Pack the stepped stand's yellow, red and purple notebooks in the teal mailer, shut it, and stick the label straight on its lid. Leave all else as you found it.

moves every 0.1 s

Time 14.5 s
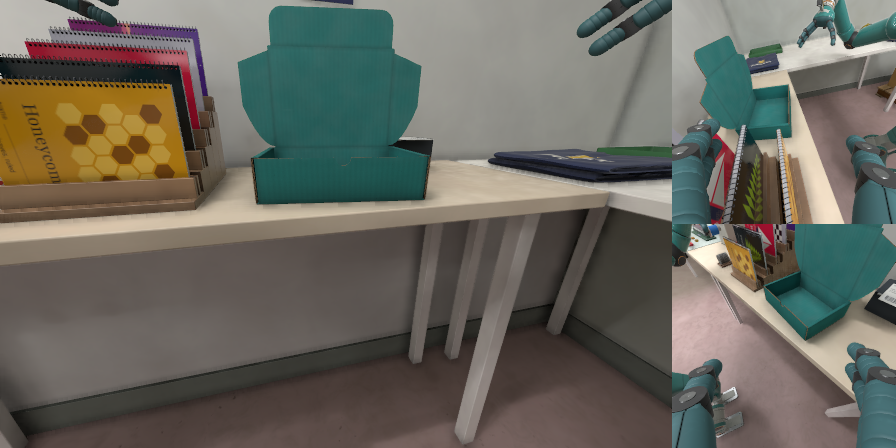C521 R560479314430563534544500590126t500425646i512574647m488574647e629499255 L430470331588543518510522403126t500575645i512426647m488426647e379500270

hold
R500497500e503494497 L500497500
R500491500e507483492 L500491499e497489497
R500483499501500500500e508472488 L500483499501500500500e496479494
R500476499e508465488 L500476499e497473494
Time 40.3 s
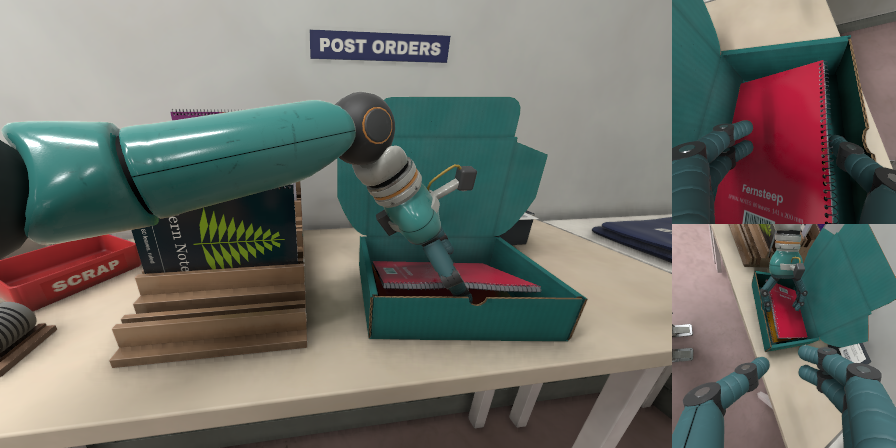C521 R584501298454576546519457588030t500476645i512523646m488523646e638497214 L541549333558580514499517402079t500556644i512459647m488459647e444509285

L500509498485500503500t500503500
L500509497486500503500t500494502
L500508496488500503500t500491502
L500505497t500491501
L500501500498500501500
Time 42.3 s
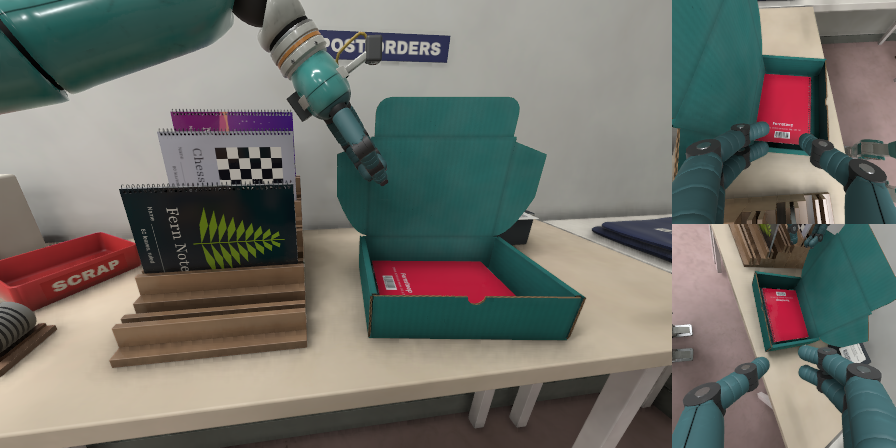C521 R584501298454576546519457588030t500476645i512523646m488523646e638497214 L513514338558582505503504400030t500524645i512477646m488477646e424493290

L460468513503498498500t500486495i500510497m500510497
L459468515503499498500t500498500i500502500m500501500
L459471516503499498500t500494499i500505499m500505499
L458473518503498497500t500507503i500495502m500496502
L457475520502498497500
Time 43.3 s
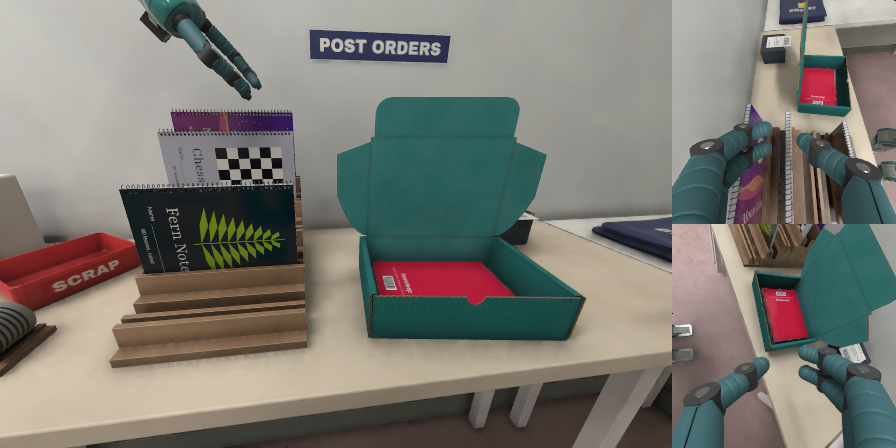C521 R584501298454576546519457588030t500476645i512523646m488523646e638497214 L466486358565574517510514401026t500522645i512479647m488479646e406477287

L455501525500498498500
L462509520500498498500
L471515515499498498500
L484511508
L495504502500500500500
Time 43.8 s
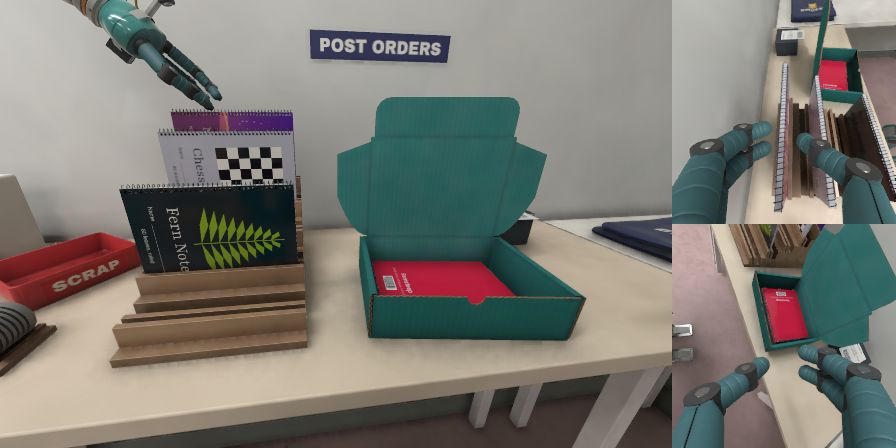C521 R584501298454576546519457588030t500476645i512523646m488523646e638497214 L446489369568571518514512402026t500522645i512479647m488479646e408472288

hold
hold
L507507502
L514514503t500496500i500504500m500504500
L518517504t500495500i500505500
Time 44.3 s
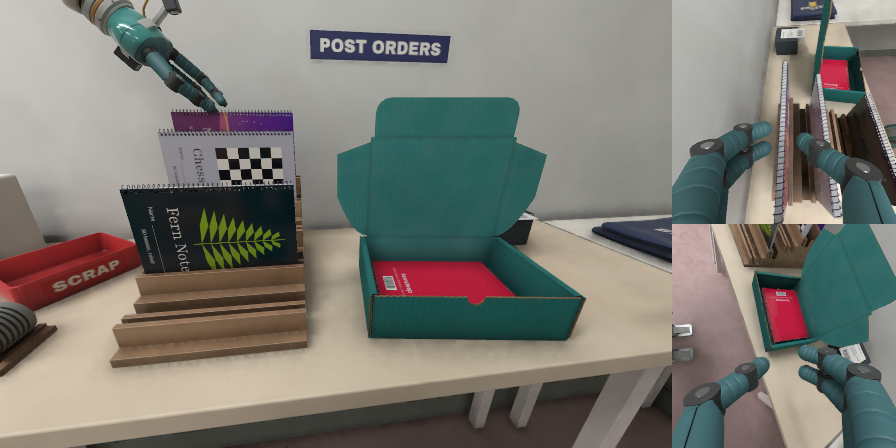C521 R584501298454576546519457588030t500476645i512523646m488523646e638497214 L448492370567572518513512402024t500521645i512480647m488480646e409474288

L517516504t500495500i500505500m500505500
L515515504t500495500i500505500m500505500
L513514503t500495500i500505500m500505500
L508509502t500495500i500505500m500505500
Lt500495500i500505500m500505500
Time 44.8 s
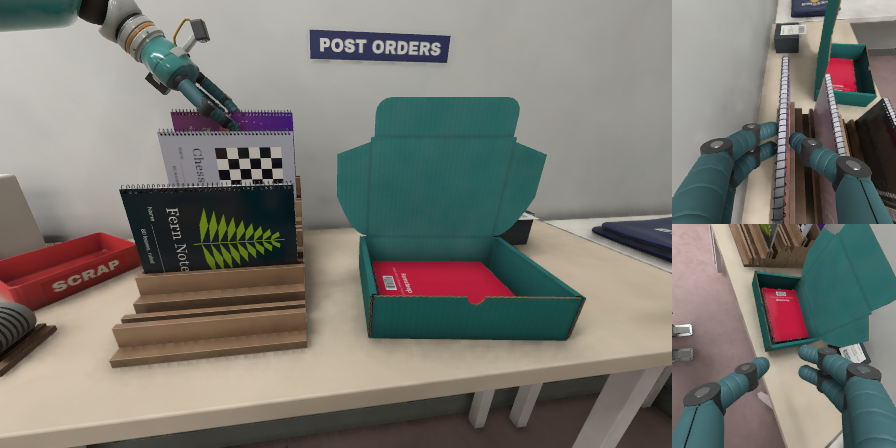C521 R584501298454576546519457588030t500476645i512523646m488523646e638497214 L456500372567572518514512402010t500514645i512487647m488487647e413479289

Lt500495500i500505500m500505500
Lt500501500i500501500m500505500
L500498500t500501500m500505500
L500487500t500489495i500508496m500506497
L501473500t500478489i500515493m500512493
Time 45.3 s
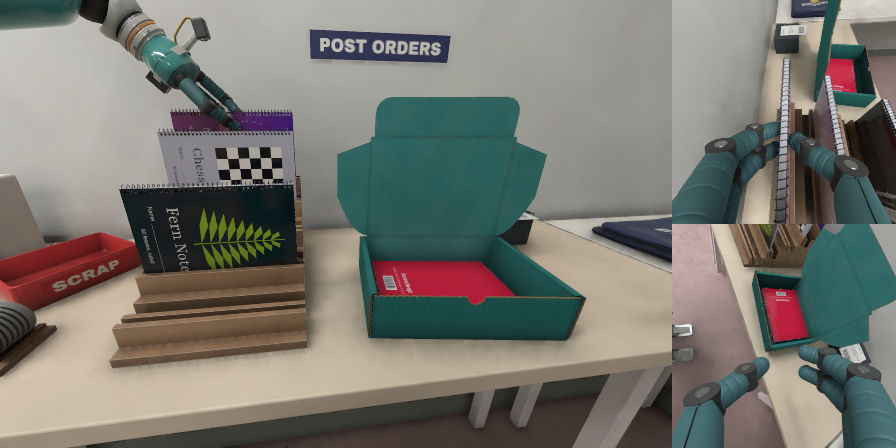C521 R584501298454576546519457588030t500476645i512523646m488523646e638497214 L456498372567572518514512402003t500512646i512490646m488492647e413477290

L504463497502500500500t500472484i500520490m500518490
L509461493502501501500t500475485e497483498
L516460487503502501500t500476486e495486499
L523459483504502501500m500519490e495490498
L527461479505503501500
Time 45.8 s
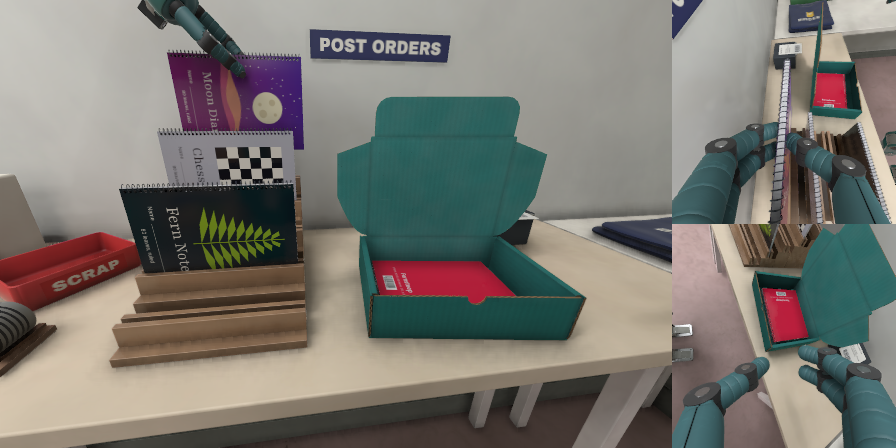C521 R584501298454576546519457588030t500476645i512523646m488523646e638497214 L461479368567572520512516402001t500509645i512491646m488492646e412469290

L529466475505504501500
L532476471505504501500
L535487468504504502500
L536501467504504502500
L537511468504505501500
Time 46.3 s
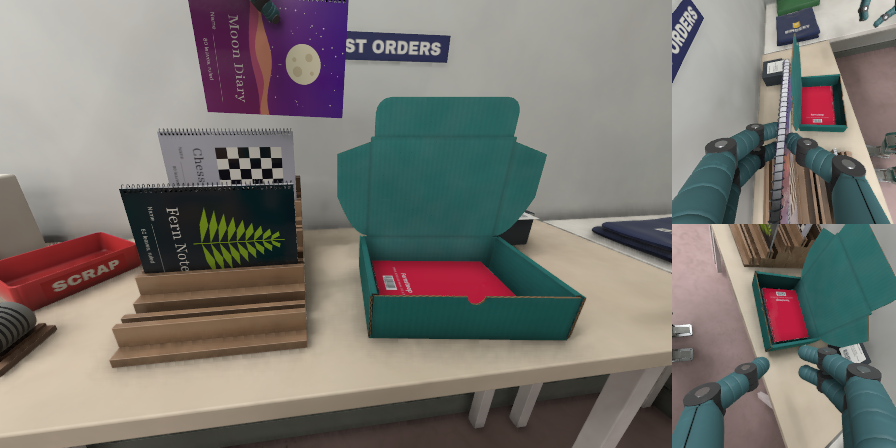C521 R584501298454576546519457588030t500476645i512523646m488523646e638497214 L481466351565572522504526404001t500509645i512491646m488492646e410471289

L537520472504504501500
L537526476504503500500
L537530481505503500500
L538532485506502500500e507520500
L538533488506502499500
